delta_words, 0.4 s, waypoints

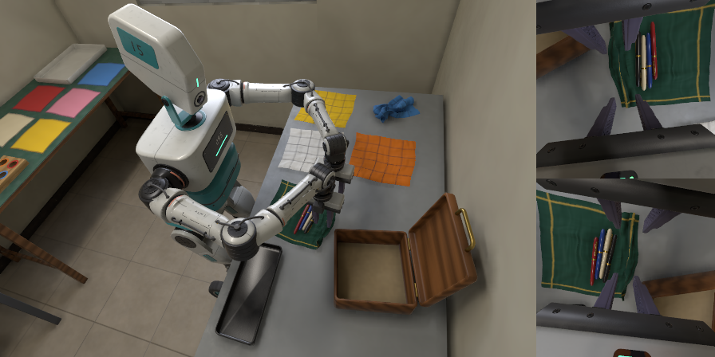R 50 983 575, 0 100 0, 91 0 -42, 35. L 97 989 684, -2 100 -5, -91 0 42, 45. Base. Camera 1052, -11 77 62, 99 15 0

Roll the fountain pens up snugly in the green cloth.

R right 5 down 28 near 1 close 8 L right 3 down 24 near 1 tipaway 0 close 6 B500500500
